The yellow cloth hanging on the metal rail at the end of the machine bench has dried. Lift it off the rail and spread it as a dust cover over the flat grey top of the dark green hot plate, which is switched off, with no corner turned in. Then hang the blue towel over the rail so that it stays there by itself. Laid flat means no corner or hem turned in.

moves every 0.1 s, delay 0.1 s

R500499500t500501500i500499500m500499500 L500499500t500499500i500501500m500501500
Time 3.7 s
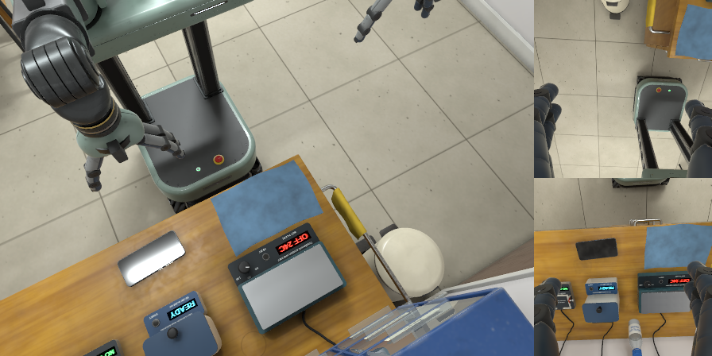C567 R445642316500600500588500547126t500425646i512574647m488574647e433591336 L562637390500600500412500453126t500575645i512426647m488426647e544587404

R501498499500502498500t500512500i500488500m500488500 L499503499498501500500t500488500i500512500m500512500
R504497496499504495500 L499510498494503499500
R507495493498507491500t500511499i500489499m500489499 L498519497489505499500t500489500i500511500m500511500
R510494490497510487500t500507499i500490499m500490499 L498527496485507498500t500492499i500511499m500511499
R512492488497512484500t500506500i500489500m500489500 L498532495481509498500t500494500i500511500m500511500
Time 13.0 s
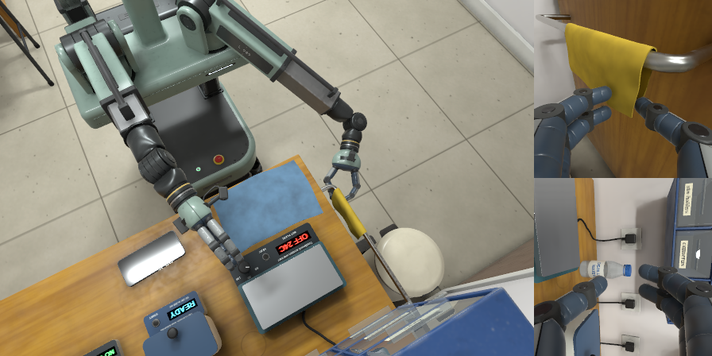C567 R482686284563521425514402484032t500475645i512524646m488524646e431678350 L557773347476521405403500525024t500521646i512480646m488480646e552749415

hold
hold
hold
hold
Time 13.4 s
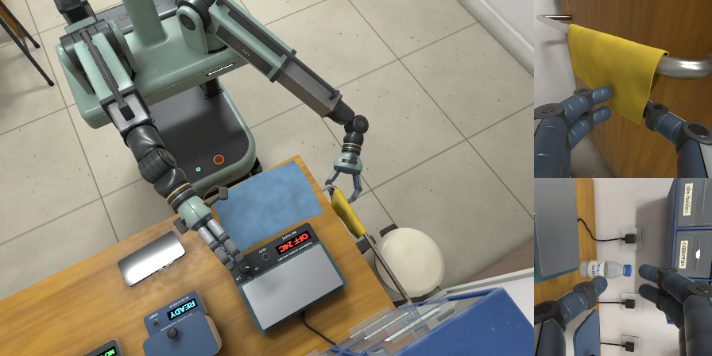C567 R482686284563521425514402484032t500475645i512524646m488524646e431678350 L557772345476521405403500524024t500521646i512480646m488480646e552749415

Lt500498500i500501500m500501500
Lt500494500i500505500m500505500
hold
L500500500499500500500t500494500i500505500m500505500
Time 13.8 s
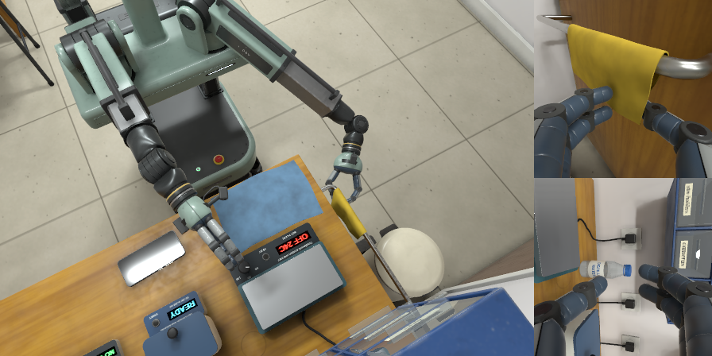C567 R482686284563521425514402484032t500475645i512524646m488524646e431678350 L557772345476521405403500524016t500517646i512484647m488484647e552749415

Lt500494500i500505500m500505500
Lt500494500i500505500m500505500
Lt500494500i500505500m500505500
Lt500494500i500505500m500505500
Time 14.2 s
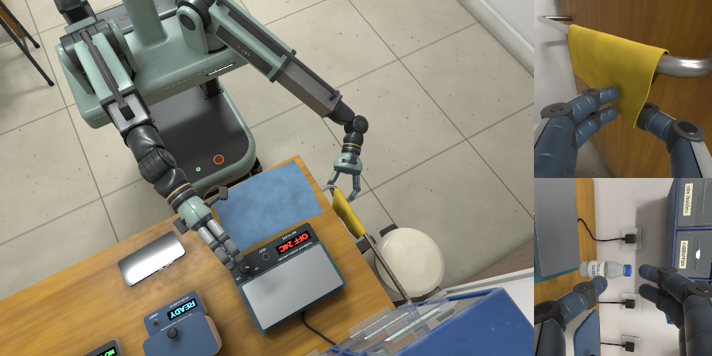C567 R482686284563521425514402484032t500475645i512524646m488524646e431678350 L557773345476520405403500524004t500510646i512489647m488489647e552750415

Lt500494500i500505500m500505500
Lt500494500i500505500m500505500
Lt500495500i500505500m500505500
Li500506499m500506499
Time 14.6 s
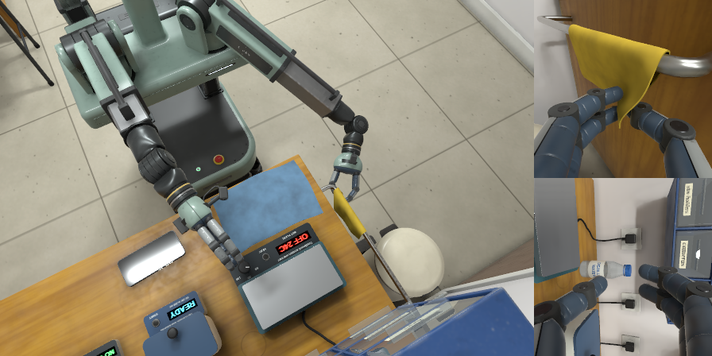C567 R482686284563521425514402484032t500475645i512524646m488524646e431678350 L557773345476520405403500524000t500505647i512492648m488493647e552750415

Lt500497499i500507499m500507499
Lt500494497i500505498m500504498
Lt500489495i500508496m500507497
Lt500485493i500511495m500510495
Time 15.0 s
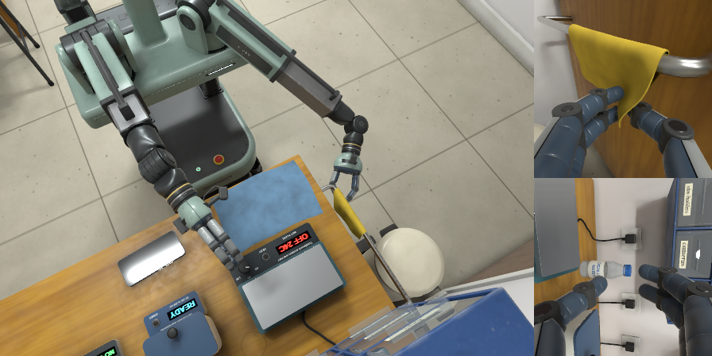C567 R482686284563521425514402484032t500475645i512524646m488524646e431678350 L557773345476520405403500524000t500506647i512493648m488494647e552750415

Lt500484492
Lt500485493i500512495
hold
hold
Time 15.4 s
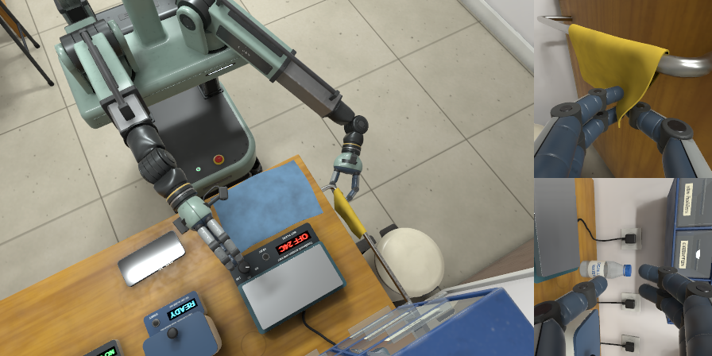C567 R482686284563521425514402484032t500475645i512524646m488524646e431678350 L557773345476520405403500524000t500505647i512493648m488495647e552750415

hold
L502496501500500496500
L505493502499501492500
L507490503498502489500
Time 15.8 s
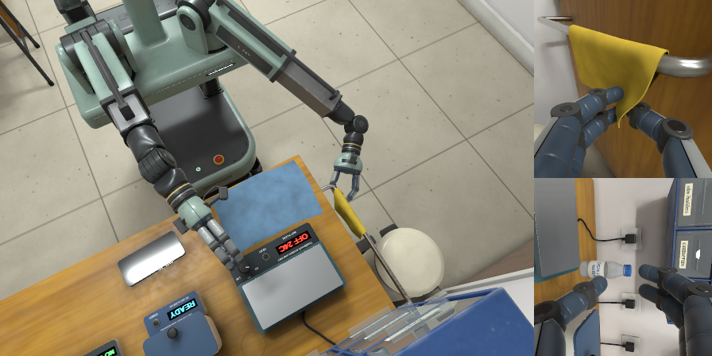C567 R482686284563521425514402484032t500475645i512524646m488524646e431678350 L558772346477521405403504525000t500504647i512493648m488495647e552749415

L508490503497502487500
L509490503497502486500
L509489503496502486500
L509489503496502486500
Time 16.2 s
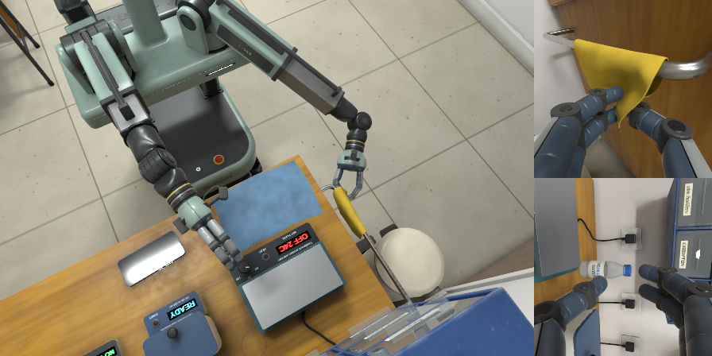C567 R482686284563521425514402484032t500475645i512524646m488524646e431678350 L561769347478521405405519526000t500504647i512493648m488495647e554746416

L509489503497502486500
L509489503497502486500
L508489503497502486500
L508489503497502486500
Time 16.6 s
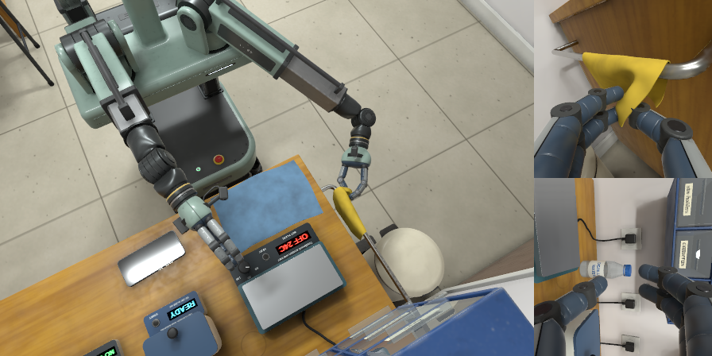C567 R482686284563521425514402484032t500475645i512524646m488524646e431678350 L564765348479521405410535528000t500504647i512493648m488495647e556743417

R500499500501500499500 L508488503497502486500
R501500502503500497500 L507485502497502485500
R502501504505500495500 L506482501498502484500
R504503506507499492500 L505476499498503482500
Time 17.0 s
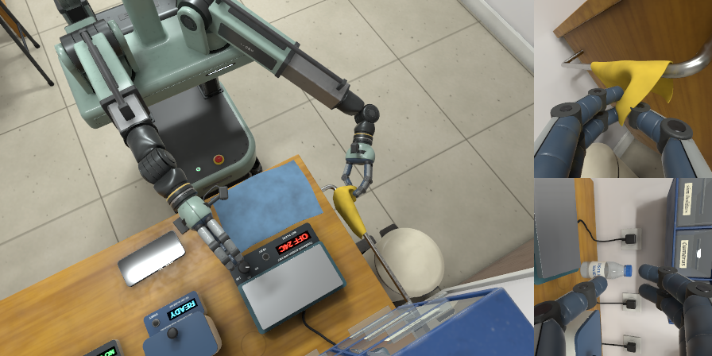C567 R483686284564521426511402482032t500475645i512524646m488524646e431678350 L566761348480522404418550528000t500504647i512493648m488495647e558740418

R505504507509499489500 L505471497498503479500
R506504508510499487500 L504467496498504477500
R506504509511499485500 L503465496498504476500
R506504510511499485500 L503464496498504476500
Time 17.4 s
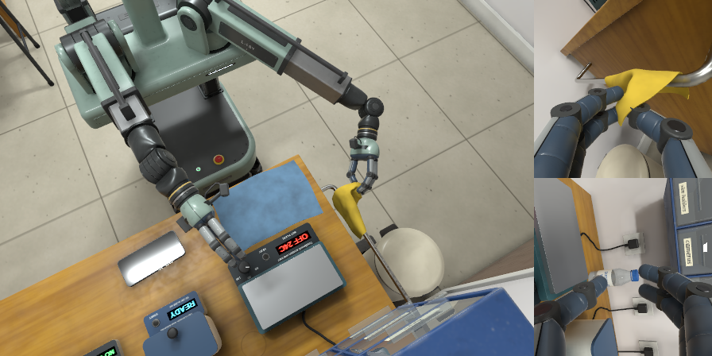C567 R485687287567520429498404472032t500475645i512524646m488524646e431680351 L568751347482525405435569530000t500504647i512492648m488495647e558730417

R506505510512499485500 L503463495498504476500
R507505510512498485500 L503463495498504476500
R507505510512498485500 L503464495498504476500
R507505510512498485500 L502462494499503476500
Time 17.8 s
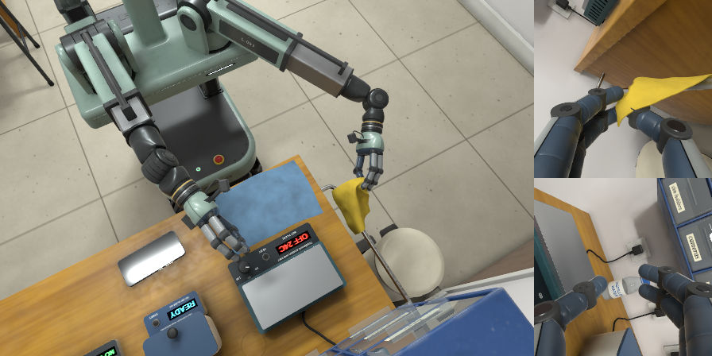C567 R487689290572517432483411459032t500475645i512524646m488524646e430683352 L569740346485527405457585531000t500504647i512492648m488495647e557719416

R507505510512499485500 L501460492500502477500
R507505510512499485500 L498456489502500479500
R507505510512499485500 L495452485504498482500
R507505510511498485500 L491446480507495485500
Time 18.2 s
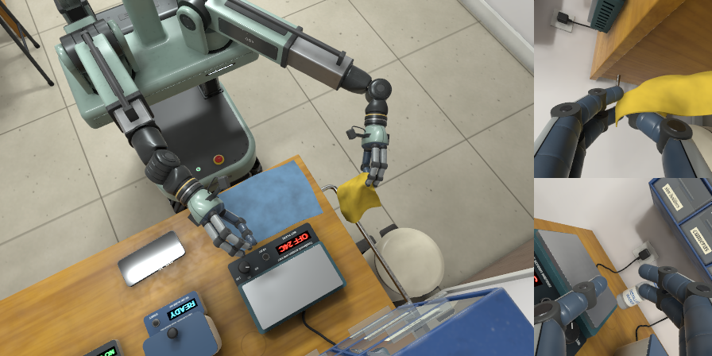C567 R490691293575514435469421447032t500475645i512524646m488524646e430686354 L569726343491532406480592533000t500504647i512492648m488495647e553705413

R507505510511498485500 L487440475509492487500
R507505510511498485500 L485436472510490488500
R507505510512499485500 L483435471510489488500
R507504510512499485500 L483434470510489489500
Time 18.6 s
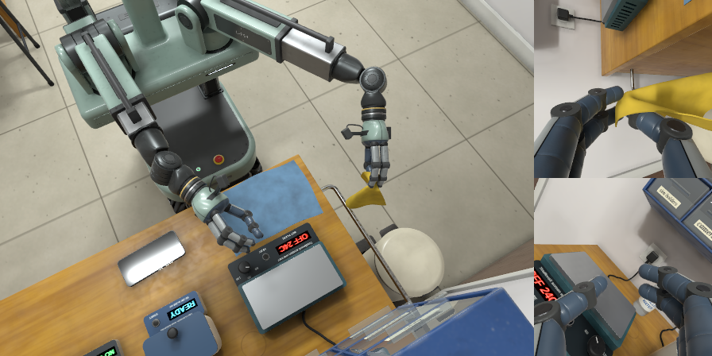C567 R492693297578509438457435437032t500475645i512524646m488524646e431690355 L565707334505543410489590542000t500504647i512492648m488495647e542684404

R507505510512499485500 L482435470511489489500
R506505510512498485500 L480438468511489489500
R506505510512498485500 L477444466511489489500
R507505510512499485500 L473453465511489490500
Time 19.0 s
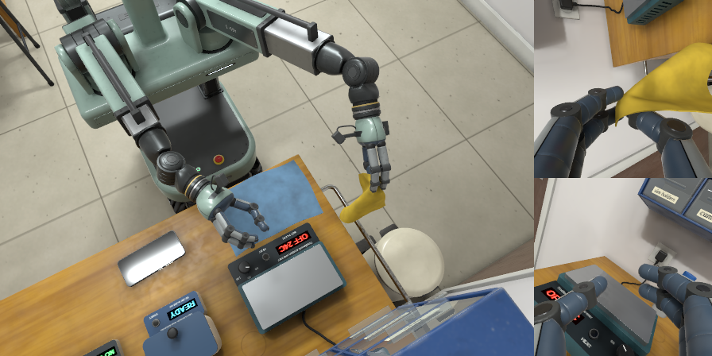C567 R495694300580504441449453428032t500475645i512524646m488524646e431694357 L559687324522553418494585553000t500504647i512492648m488495647e530663391

R507505510512499485500 L470462464511489490500
R508505511511499485500 L466470462510489490500
R507505511511498485500 L463476461510490490500
R507506510512498486500 L460481459510490490500
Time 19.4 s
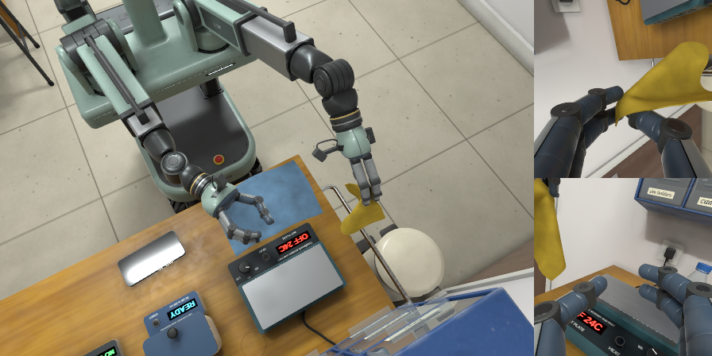C567 R497696304581498442443472422032t500475645i512524646m488524646e433698360 L549676312537559428496578562000t500504647i512492648m488495647e514650375

R507505510512499486500 L460484460510490490500
R507505509511499486500 L464486464509491491500
R506504509510499487500 L469488469507493493500
R505503507508499490500 L474490474506494494500
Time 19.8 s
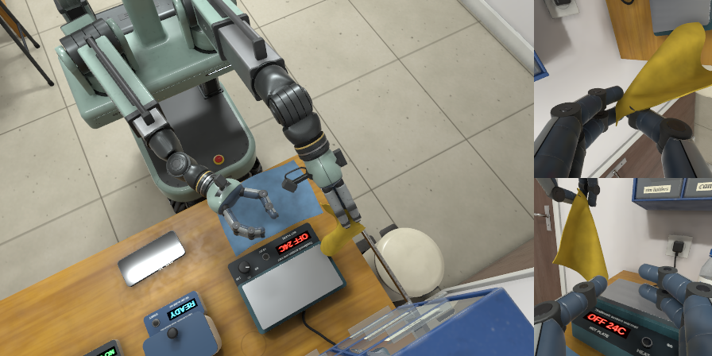C567 R499698307581492442442492419032t500475645i512524646m488524646e434702362 L538672300550562439497571570000t500504647i512492648m488495647e499644358

R504502505506499493500 L477492477505495495500
L479493479504496496500
R501500502 L482493482503497497500
R500499501500500499500 L488495488502498498500
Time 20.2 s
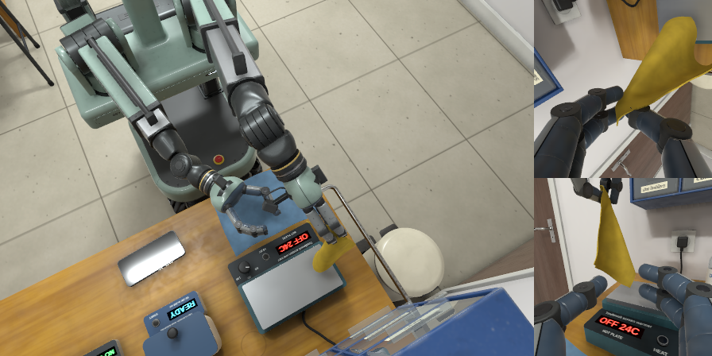C567 R500699308581490442442500418032t500475645i512524646m488524646e435703363 L531669292556562445497568573000t500504647i512492648m488495647e490642348

R500499501
L498499498
hold
hold
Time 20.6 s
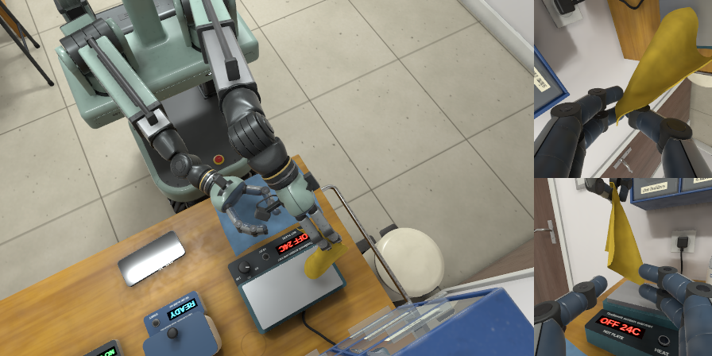C567 R500699308581490442442500418032t500475645i512524646m488524646e435704363 L529669291557562446497567574000t500504647i512492648m488495647e488641346

L500499500
hold
hold
hold
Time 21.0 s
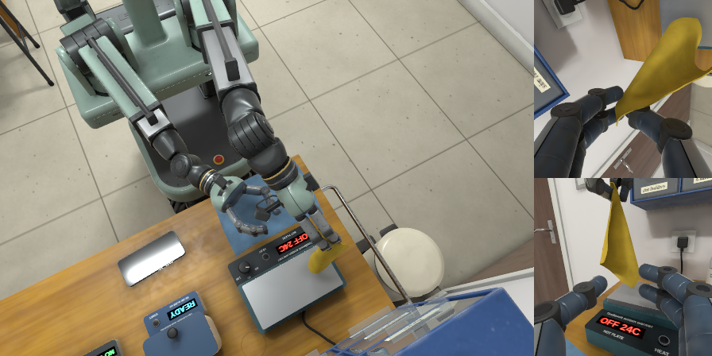C567 R500699308581490442442500418032t500475645i512524646m488524646e435704363 L529669291557562446497567574000t500504647i512492648m488495647e488641346

R501499501 L501499501
hold
hold
hold
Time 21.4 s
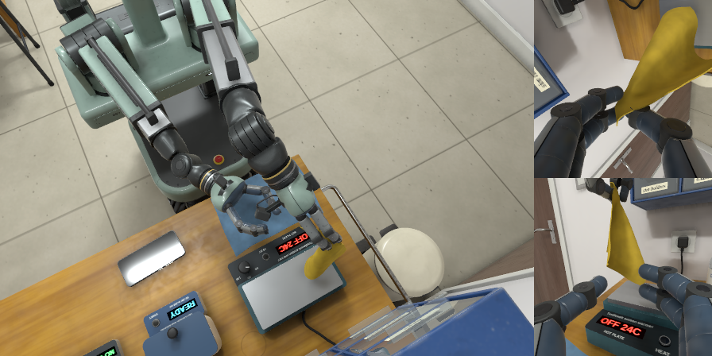C567 R501699308581490442442500418032t500475645i512524646m488524646e435704363 L529669291557562446497567574000t500504647i512492648m488495647e488641346

hold
hold
hold
hold
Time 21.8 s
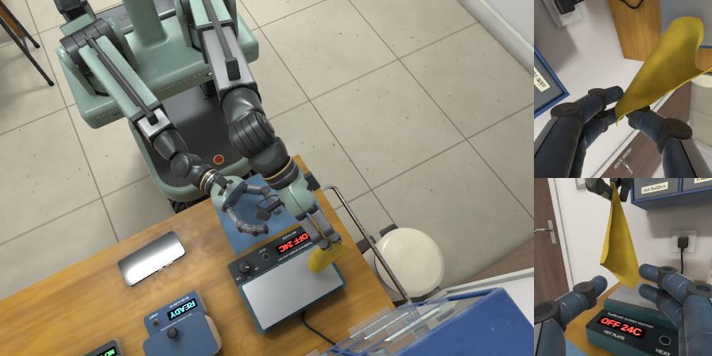C567 R501699309581490442442500418032t500475645i512524646m488524646e435704363 L529669291557562446497567574000t500504647i512492648m488495647e488641346

hold
hold
hold
hold
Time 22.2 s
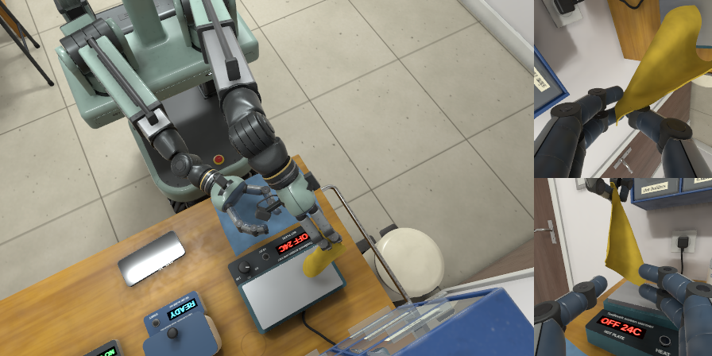C567 R501699309581490442442500418032t500475645i512524646m488524646e435704363 L529669291557562446497567574000t500504647i512492648m488495647e488641346

hold
hold
hold
hold
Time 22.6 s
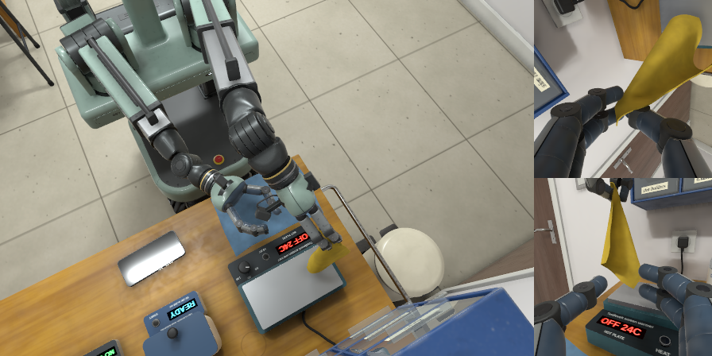C567 R501699309581490442442500418032t500475645i512524646m488524646e435704363 L529669291557562446497567574000t500504647i512492648m488495647e488641346

hold
hold
hold
hold
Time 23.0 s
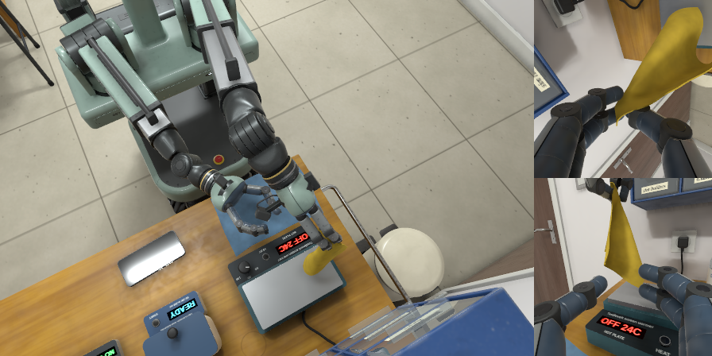C567 R501699309581490442442500418032t500475645i512524646m488524646e435704363 L529669291557562446497567574000t500504647i512492648m488495647e488641346

hold
hold
hold
hold
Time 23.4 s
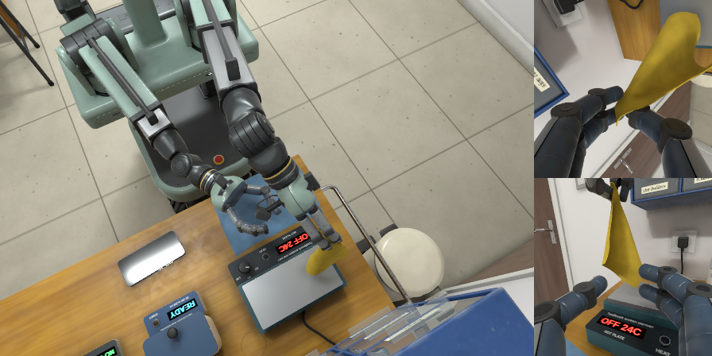C567 R501699309581490442442500418032t500475645i512524646m488524646e435704363 L529669291557562446497567574000t500504647i512492648m488495647e488641346

hold
hold
hold
hold
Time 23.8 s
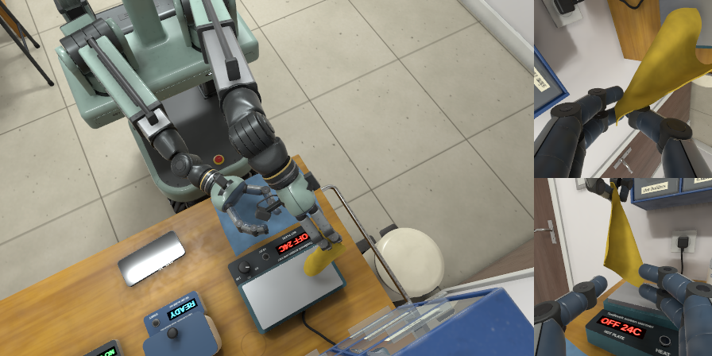C567 R501699309581490442442500418032t500475645i512524646m488524646e435704363 L529669291557562446497567574000t500504647i512492648m488495647e488641346

hold
hold
hold
hold
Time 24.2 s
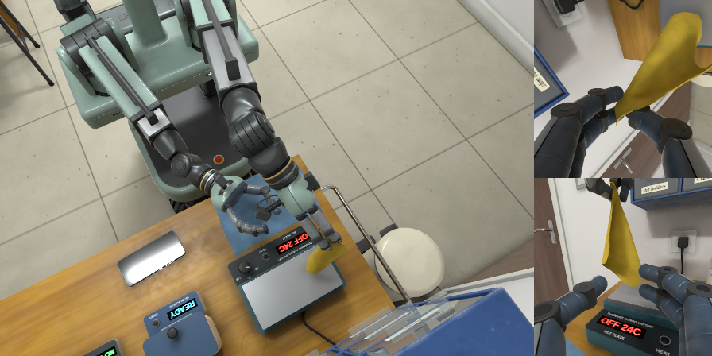C567 R501699309581490442442500418032t500475645i512524646m488524646e435704363 L529669291557562446497567574000t500504647i512492648m488495647e488641346

hold
hold
hold
hold
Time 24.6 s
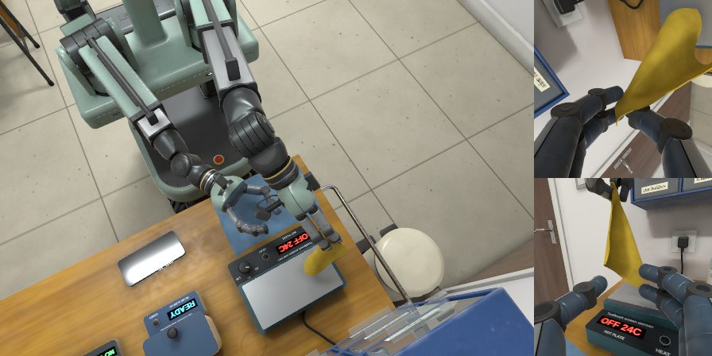C567 R501699309581490442442500418032t500475645i512524646m488524646e435704363 L529669291557562446497567574000t500504647i512492648m488495647e488641346

hold
hold
hold
hold
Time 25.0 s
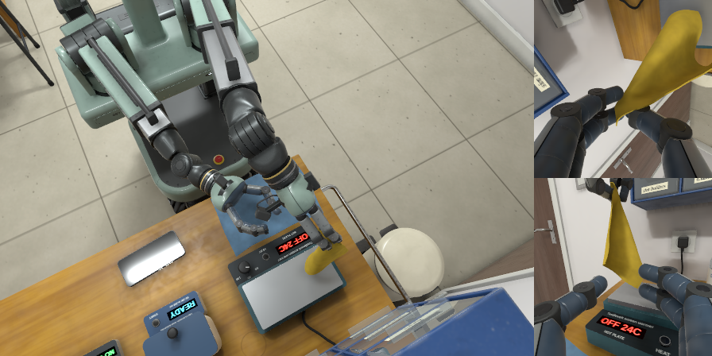C567 R501699309581490442442500418032t500475645i512524646m488524646e435704363 L529669291557562446497567574000t500504647i512492648m488495647e488641346

hold
hold
hold
hold
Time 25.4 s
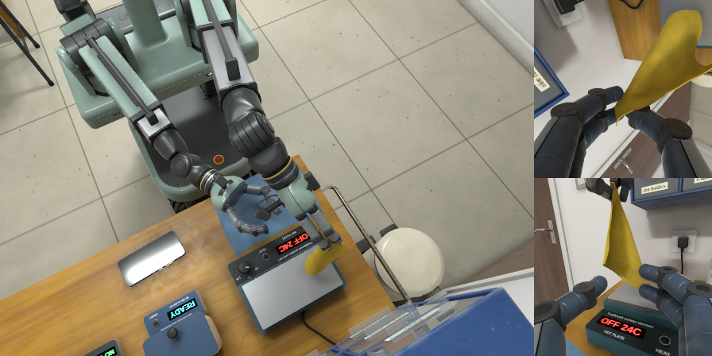C567 R501699309581490442442500418032t500475645i512524646m488524646e435704363 L529669291557562446497567574000t500504647i512492648m488495647e488641346

hold
hold
hold
hold
hold
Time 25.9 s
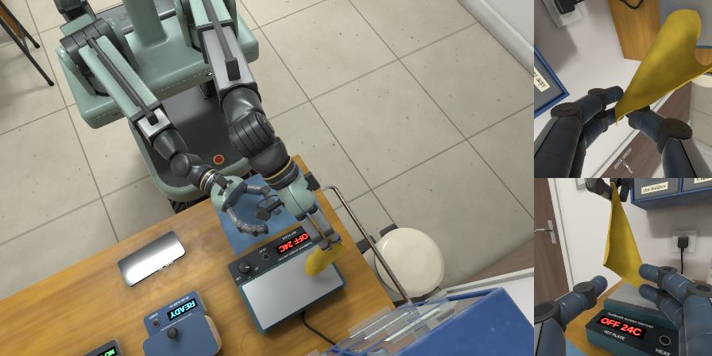C567 R501699309581490442442500418032t500475645i512524646m488524646e435704363 L529669291557562446497567574000t500504647i512492648m488495647e488641346

hold
hold
hold
hold
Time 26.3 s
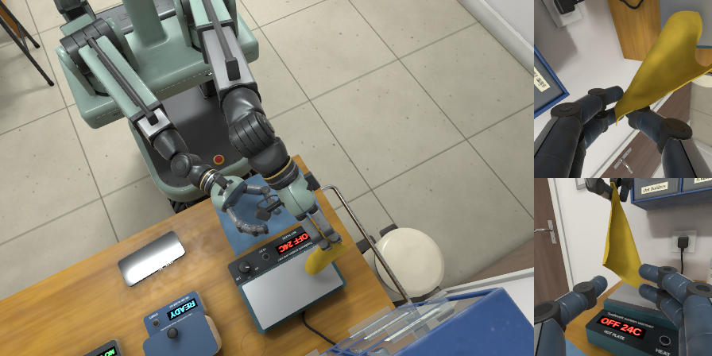C567 R501699309581490442442500418032t500475645i512524646m488524646e435704363 L529669291557562446497567574000t500504647i512492648m488495647e488641346

hold
hold
hold
hold
hold
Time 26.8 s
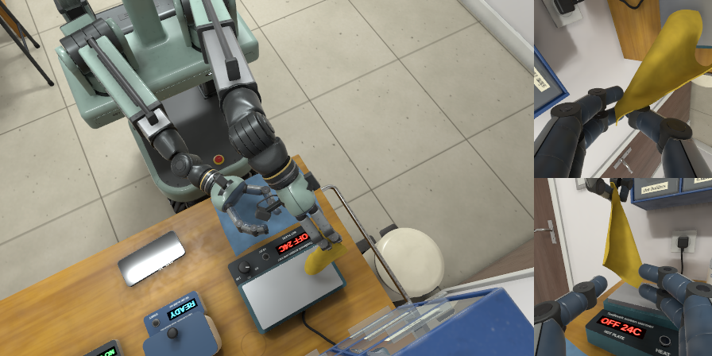C567 R501699309581490442442500418032t500475645i512524646m488524646e435704363 L529669291557562446497567574000t500504647i512492648m488495647e488641346

hold
hold
hold
hold
hold
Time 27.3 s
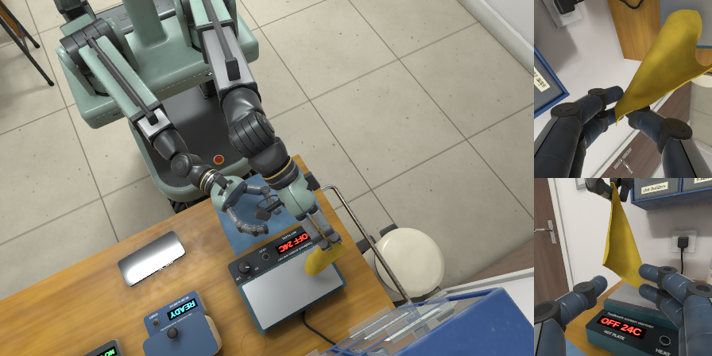C567 R501699309581490442442500418032t500475645i512524646m488524646e435704363 L529669291557562446497567574000t500504647i512492648m488495647e488641346

hold
hold
hold
hold
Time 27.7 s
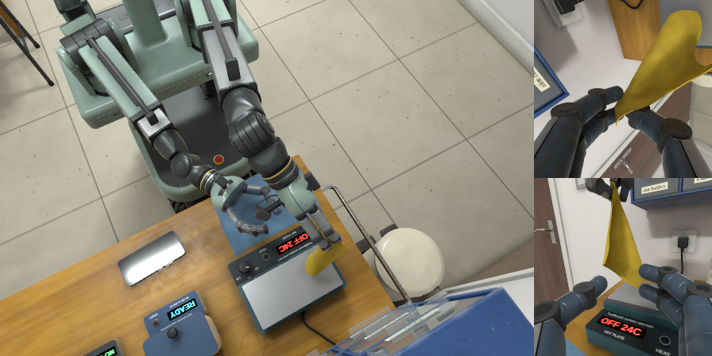C567 R501699309581490442442500418032t500475645i512524646m488524646e435704363 L529669291557562446497567574000t500504647i512492648m488495647e488641346

hold
hold
hold
hold
hold
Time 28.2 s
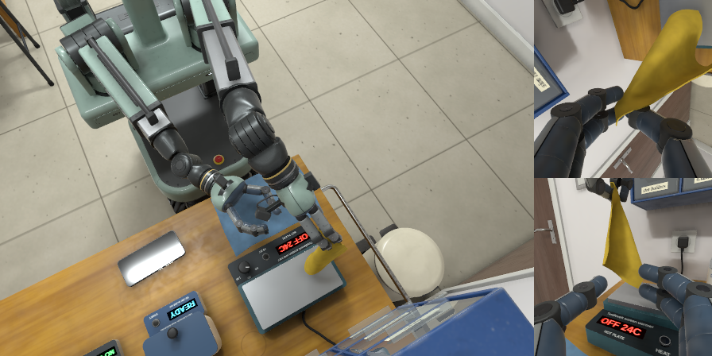C567 R501699309581490442442500418032t500475645i512524646m488524646e435704363 L529669291557562446497567574000t500504647i512492648m488495647e488641346

hold
hold
hold
hold
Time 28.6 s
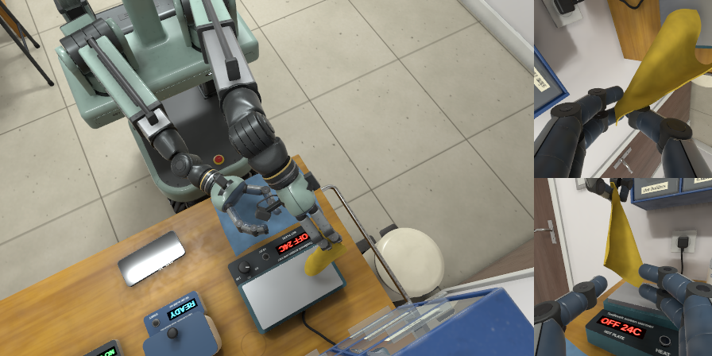C567 R501699309581490442442500418032t500475645i512524646m488524646e435704363 L529669291557562446497567574000t500504647i512492648m488495647e488641346

hold
hold
hold
hold
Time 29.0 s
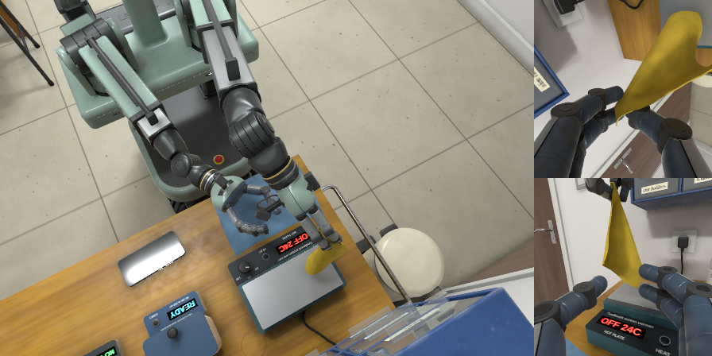C567 R501699309581490442442500418032t500475645i512524646m488524646e435704363 L529669291557562446497567574000t500504647i512492648m488495647e488641346

hold
hold
hold
hold
hold
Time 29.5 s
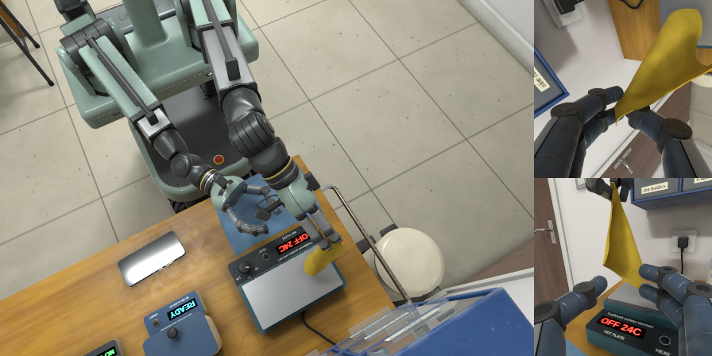C567 R501699309581490442442500418032t500475645i512524646m488524646e435704363 L529669291557562446497567574000t500504647i512492648m488495647e488641346

hold
hold
hold
hold
hold
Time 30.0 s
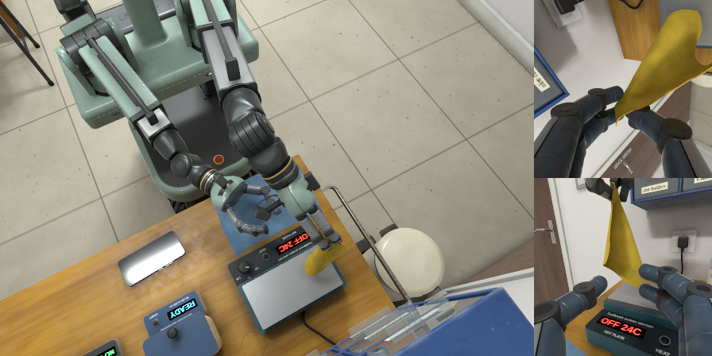C567 R501699309581490442442500418032t500475645i512524646m488524646e435704363 L529669291557562446497567574000t500504647i512492648m488495647e488641346

hold
hold
hold
hold
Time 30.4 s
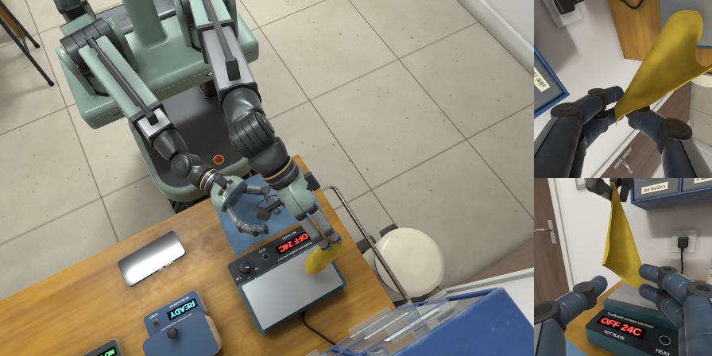C567 R501699309581490442442500418032t500475645i512524646m488524646e435704363 L529669291557562446497567574000t500504647i512492648m488495647e488641346

hold
hold
hold
hold
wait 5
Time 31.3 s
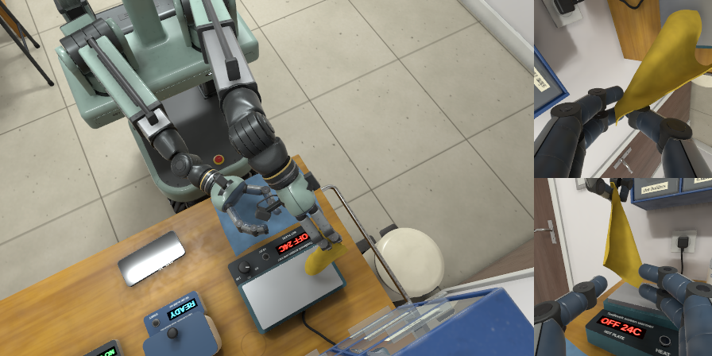C567 R501699309581490442442500418032t500475645i512524646m488524646e435704363 L529669291557562446497567574000t500504647i512492648m488495647e488641346

hold
hold
hold
hold
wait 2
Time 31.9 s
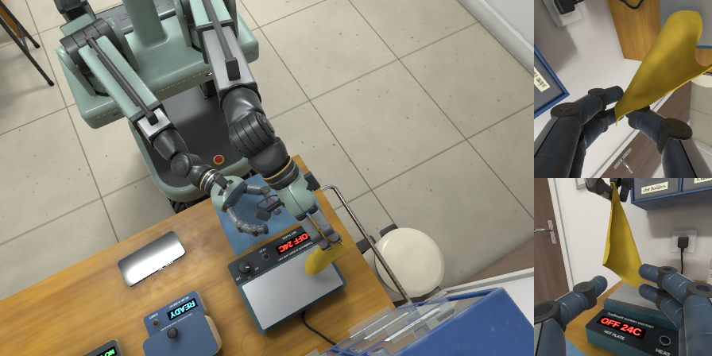C567 R501699309581490442442500418032t500475645i512524646m488524646e435704363 L529669291557562446497567574000t500504647i512492648m488495647e488641346

hold
hold
hold
hold
hold
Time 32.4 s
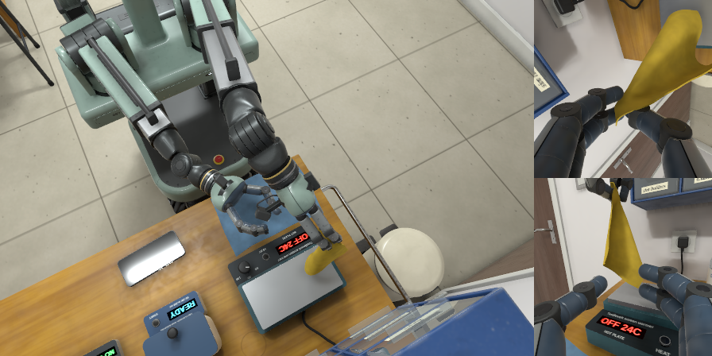C567 R501699309581490442442500418032t500475645i512524646m488524646e435704363 L529669291557562446497567574000t500504647i512492648m488495647e488641346

hold
hold
hold
hold
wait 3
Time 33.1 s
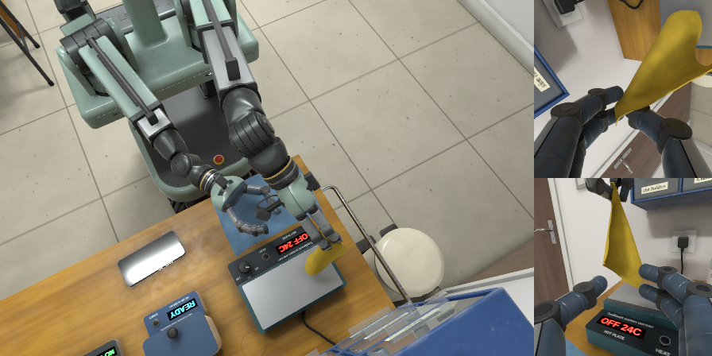C567 R501699309581490442442500418032t500475645i512524646m488524646e435704363 L529669291557562446497567574000t500504647i512492648m488495647e488641346

hold
hold
hold
hold
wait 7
